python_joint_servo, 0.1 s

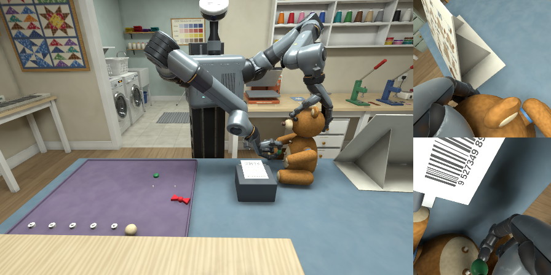R joints 106 36 -113 115 141 0 174, 455 158 84, 35 93 -14, -50 6 -86, 7, tips 18 29 107, 25 61 109, 6 45 63, -14 43 56. L joints -42 141 50 119 110 -74 124, 494 227 214, -12 -36 -92, -32 -87 38, 96, tips 17 16 120, 29 -104 123, 6 -106 124, -17 -96 121. Torso joints 626. Base. Camera 1067 -293 469, -88 22 -42, 24 97 -2
right.servo_j([1.848, 0.631, -1.974, 2.012, 2.467, 0.008, 3.030])
right.gripper.move(0.007)
right.move_thumb(0.018, 0.029, 0.107)
right.move_index(0.025, 0.061, 0.109)
right.move_middle(0.006, 0.045, 0.063)
right.move_ring(-0.014, 0.043, 0.056)
left.servo_j([-0.740, 2.459, 0.878, 2.083, 1.926, -1.297, 2.160])
left.gripper.move(0.096)
left.move_thumb(0.017, 0.016, 0.120)
left.move_index(0.029, -0.104, 0.123)
left.move_middle(0.006, -0.106, 0.124)
left.move_ring(-0.017, -0.096, 0.121)
torso.move(0.626)
base.move(0.000, 0.000, 0.000)

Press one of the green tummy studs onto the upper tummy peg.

right.servo_j([1.841, 0.630, -1.970, 2.003, 2.463, 0.000, 3.030])
right.gripper.move(0.000)
right.move_thumb(0.019, 0.032, 0.106)
right.move_index(0.025, 0.055, 0.107)
right.move_ring(-0.013, 0.042, 0.056)
left.servo_j([-0.758, 2.472, 0.868, 2.081, 1.912, -1.273, 2.167])
left.gripper.move(0.090)
left.move_thumb(0.016, -0.024, 0.124)
left.move_index(0.026, -0.062, 0.124)
left.move_middle(0.006, -0.075, 0.124)
left.move_ring(-0.017, -0.089, 0.122)
